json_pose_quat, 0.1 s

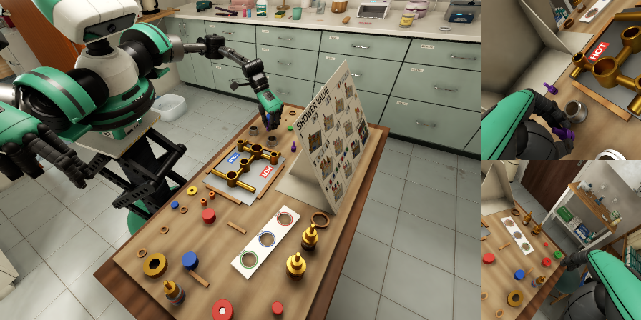R 350 -411 360, 0 0 -100, 100 0 0, 96, tips 15 -12 123, 23 106 124, 6 106 125, -10 40 66, -21 39 60. L 546 179 64, 0 0 -100, -83 56 0, 11, tips 16 -33 124, 24 -59 125, 7 -59 126, -10 -40 62, -21 -39 56. Base. Camera 738 -545 604, -30 66 -69, 94 34 -8
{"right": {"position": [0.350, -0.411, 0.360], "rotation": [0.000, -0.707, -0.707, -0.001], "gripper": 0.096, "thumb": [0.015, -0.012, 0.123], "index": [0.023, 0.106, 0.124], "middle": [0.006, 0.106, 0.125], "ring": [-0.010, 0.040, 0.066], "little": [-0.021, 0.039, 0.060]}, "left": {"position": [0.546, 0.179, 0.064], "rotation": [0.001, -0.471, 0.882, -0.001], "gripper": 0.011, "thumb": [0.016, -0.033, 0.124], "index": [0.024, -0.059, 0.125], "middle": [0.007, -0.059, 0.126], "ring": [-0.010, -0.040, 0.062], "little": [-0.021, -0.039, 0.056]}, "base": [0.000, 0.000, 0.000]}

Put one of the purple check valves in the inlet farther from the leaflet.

{"right": {"middle": [0.005, 0.106, 0.125]}, "left": {"position": [0.516, 0.133, 0.092], "rotation": [-0.001, -0.435, 0.901, 0.000], "gripper": 0.000, "thumb": [0.016, -0.046, 0.121], "index": [0.023, -0.054, 0.124], "middle": [0.006, -0.051, 0.123], "ring": [-0.010, -0.040, 0.059], "little": [-0.021, -0.039, 0.054]}}
